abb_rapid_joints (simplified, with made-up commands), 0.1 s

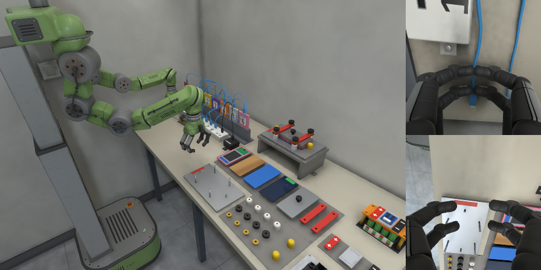R joints 30 -20 67 67 118 150 78, 413 -391 912, 0 0 -100, 99 16 0, 45, tips 18 -31 131, 18 30 131, -18 31 131, -18 -31 131. L joints 0 26 21 45 143 112 147, 609 201 805, 0 0 -100, -100 -7 0, 0, tips 18 6 130, 18 -5 131, -18 -7 132, -18 7 132. Torso joints 736. Base. Camera -39 -1176 1557, 45 71 -54, 83 -56 -5
T_ROB_R: MoveAbsJ [30.2,-20.1,66.8,67.0,117.6,150.4,78.4], v10, fine, tool0;
T_ROB_R: g_MoveTo 45.3;
T_ROB_R: Set_thumb [18.5,-30.9,130.9];
T_ROB_R: Set_index [18.4,30.4,130.8];
T_ROB_R: Set_middle [-18.4,30.6,130.9];
T_ROB_R: Set_ring [-18.4,-30.6,130.7];
T_ROB_L: MoveAbsJ [0.4,25.6,21.3,45.2,143.3,112.4,146.8], v10, fine, tool0;
T_ROB_L: g_MoveTo 0.0;
T_ROB_L: Set_thumb [18.4,6.2,130.3];
T_ROB_L: Set_index [18.4,-5.2,130.8];
T_ROB_L: Set_middle [-18.4,-7.1,131.5];
T_ROB_L: Set_ring [-18.4,7.4,131.5];
Set_torso [735.7];
Set_base [0.0,0.0,0.0];

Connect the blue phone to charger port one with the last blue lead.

T_ROB_R: MoveAbsJ [30.2,-20.6,67.9,66.3,117.7,150.3,78.6], v50, fine, tool0;
T_ROB_R: g_MoveTo 45.5;
T_ROB_R: Set_thumb [18.4,-30.8,130.9];
T_ROB_R: Set_index [18.4,30.5,130.7];
T_ROB_R: Set_middle [-18.4,30.7,130.8];
T_ROB_R: Set_ring [-18.4,-30.7,130.6];
T_ROB_L: MoveAbsJ [0.5,23.7,25.0,48.0,139.5,119.4,143.0], v150, fine, tool0;
T_ROB_L: Set_thumb [18.3,-2.4,124.8];
T_ROB_L: Set_index [18.4,8.4,122.1];
T_ROB_L: Set_middle [-18.4,7.6,122.4];
T_ROB_L: Set_ring [-18.4,-7.3,122.4];
Set_torso [734.0];
Set_base [0.0,0.1,0.0];
